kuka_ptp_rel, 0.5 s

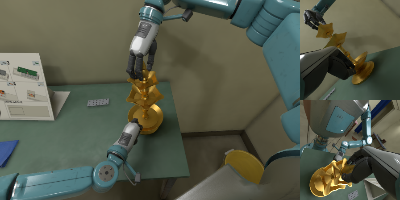R joints 107 44 -92 84 133 -88 -77, 467 -188 295, 0 0 -100, -48 88 0, 37, tips 16 20 124, 21 72 125, 4 73 125. L joints 67 13 -115 100 140 54 -71, 419 -134 62, 46 -49 -74, -51 54 -67, 0, tips 14 -37 123, 21 -49 125, 2 -51 124. Torso joints 299. Base. Head -28 49. Camera 140 -37 572, 58 -31 -75, -46 -89 0

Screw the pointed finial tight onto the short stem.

R: PTP_REL {A1 6.09, A2 -18.18, A3 -12.69, A4 -14.64, A5 -0.18, A6 -24.71, A7 -51.34}
R: GRIP(30.2)
R: SET_thumb({thumb_x -0.1, thumb_y 3.8, thumb_z 0.2})
R: SET_index({index_x 0.0, index_y -5.1, index_z 0.0})
R: SET_middle({middle_x 0.0, middle_y -5.4, middle_z 0.7})
L: PTP_REL {A1 0.08, A2 0.05, A3 0.03, A4 0.22, A5 0.10, A6 0.11, A7 -0.15}
L: SET_thumb({thumb_x 1.0, thumb_y 0.3, thumb_z -0.1})
L: SET_middle({middle_x 0.4, middle_y 1.0, middle_z -1.1})
